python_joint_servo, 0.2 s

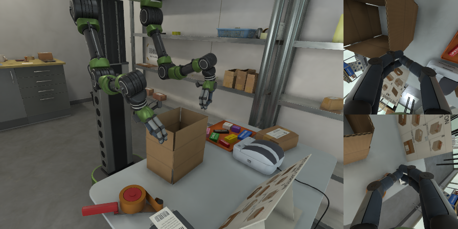R joints 10 29 76 19 -110 -2, 712 -256 294, 61 22 -76, 79 -22 57, 0, tips 0 -4 145, 12 4 147, -12 6 146. L joints -6 25 89 -18 -109 -87, 629 139 308, 13 -40 -91, 1 91 -41, 0, tips 0 5 144, 12 -3 146, -12 -3 146. Torso joints 719. Base. Camera 1181 -697 666, -64 67 -39, 71 70 4
right.servo_j([0.180, 0.508, 1.331, 0.327, -1.916, -0.044])
right.gripper.move(0.000)
right.move_thumb(0.000, -0.004, 0.145)
right.move_index(0.012, 0.004, 0.147)
right.move_middle(-0.012, 0.006, 0.146)
left.servo_j([-0.107, 0.431, 1.560, -0.307, -1.895, -1.518])
left.gripper.move(0.000)
left.move_thumb(0.000, 0.005, 0.144)
left.move_index(0.012, -0.003, 0.146)
left.move_middle(-0.012, -0.003, 0.146)
torso.move(0.719)
base.move(0.000, 0.000, 0.000)

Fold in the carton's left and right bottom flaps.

right.servo_j([0.171, 0.502, 1.377, 0.479, -1.944, 0.354])
right.move_thumb(0.000, -0.002, 0.144)
right.move_index(0.012, 0.002, 0.146)
right.move_middle(-0.012, 0.005, 0.146)
left.move_thumb(0.000, 0.004, 0.144)
left.move_index(0.012, -0.001, 0.146)
left.move_middle(-0.012, -0.002, 0.146)
